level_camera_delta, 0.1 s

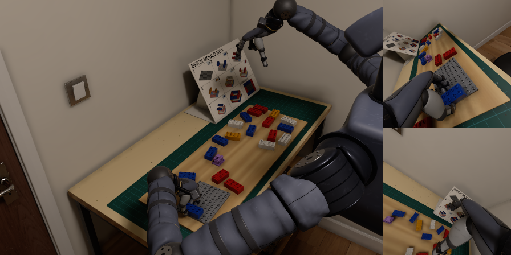R 199 475 1161, 0 100 0, -73 0 68, 96, tips 15 -12 123, 23 106 124, 6 106 125, -10 40 66, -21 39 60. L -37 820 777, 1 100 -1, -56 0 -83, 29, tips 15 -22 124, 24 -66 124, 6 -66 123, -10 -43 56, -22 -42 51. Camera 852, -2 55 84, 100 4 0

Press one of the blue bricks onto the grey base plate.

R501499499500500500500t500500500i500500500m500500500r500500500l501500500 L500489498500500500505t500504500i500498500m500497500r500501500l500500500
